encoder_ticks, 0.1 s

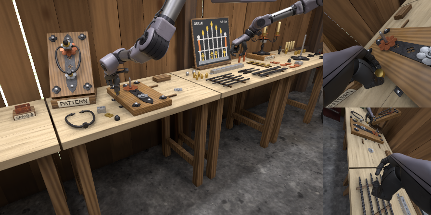R joints -56 63 138 40 -32 -12, 231 -299 1032, 0 0 -100, 62 78 0, 7, tips 15 31 109, 22 61 110, 5 44 74, -11 40 66, -27 37 60. L joints -7 35 84 59 -43 -36, 424 455 901, 4 -3 -100, -93 36 -5, 23, tips 15 -24 125, 22 -62 126, 5 -61 125, -12 -42 56, -28 -39 51. Torso joints 663. Base. Camera -668 814 1323, 78 -46 -43, -52 -85 -3
1412,2765,3613,2503,1689,1917,7,15,31,109,22,61,110,5,44,74,-11,40,66,-27,37,60,1968,2444,3006,2716,1553,1635,23,15,-24,125,22,-62,126,5,-61,125,-12,-42,56,-28,-39,51,663,0,0,2048

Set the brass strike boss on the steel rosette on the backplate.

1412,2765,3613,2501,1690,1917,6,16,31,108,22,61,109,5,44,74,-11,40,66,-27,38,59,1859,2390,3154,2518,1603,1873,8,17,-44,120,21,-51,122,5,-54,122,-12,-42,56,-27,-39,51,663,0,0,2048
